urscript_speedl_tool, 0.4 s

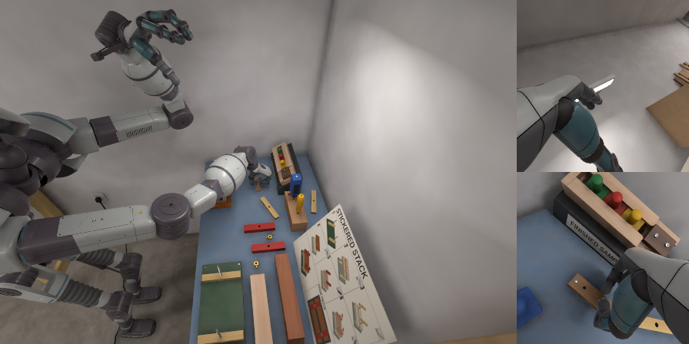R -13 932 852, -21 98 -6, 94 21 26, 2, tips 24 41 134, 27 74 136, 8 54 93. L -205 207 611, 75 54 -38, -42 83 36, 119, tips 21 14 152, 30 -130 154, 6 -130 154. Base. Camera 962, -1 70 71, 100 1 0

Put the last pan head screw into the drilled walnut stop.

speedl(in_tool([0.000, -0.001, 0.003, 0.00, 0.00, 0.00]), a=5) # right
rq_move(255) # right
set_thumb([0.000, 0.012, 0.000]) # right
set_index([0.000, -0.013, 0.000]) # right
set_middle([0.000, 0.000, 0.000]) # right
speedl(in_tool([0.000, 0.000, 0.000, 0.00, 0.00, 0.00]), a=5) # left
rq_move(0) # left
set_thumb([0.000, 0.000, 0.000]) # left
set_index([0.000, 0.000, 0.000]) # left
set_middle([0.000, 0.000, 0.000]) # left
set_base([0.000, 0.000, 0.000])
